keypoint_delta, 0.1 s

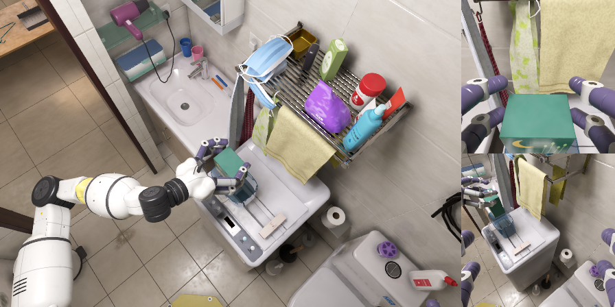R 344 727 -78, -5 59 81, 100 -3 8, 202, tips 29 -117 235, 29 116 235, -29 116 235, -29 -116 235. L 13 972 427, 70 37 61, 65 2 -76, 98, tips 29 62 235, 29 -62 234, -29 -66 235, -29 66 234. Camera 2219, 1 91 42, 100 -1 0

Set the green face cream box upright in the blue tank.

R500500499500500501500500500 L498523501500501499501501500i500500500m500539493r500463494
